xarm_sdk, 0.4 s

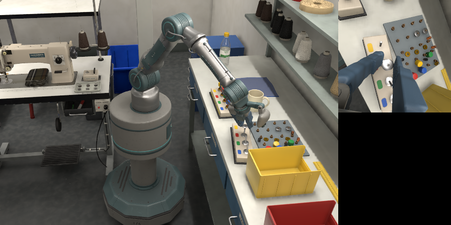R 558 -274 97, 34 35 -87, 88 -45 16, 28. Camera 357 -1580 1025, -10 82 -56, 99 12 0
arm.set_servo_cartesian([557.8, -274.1, 97.4, 169.4, -27.3, 67.6])
arm.set_gripper_position(262)

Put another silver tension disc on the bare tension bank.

arm.set_servo_cartesian([557.4, -272.9, 88.2, 169.4, -27.3, 67.6])
arm.set_gripper_position(215)
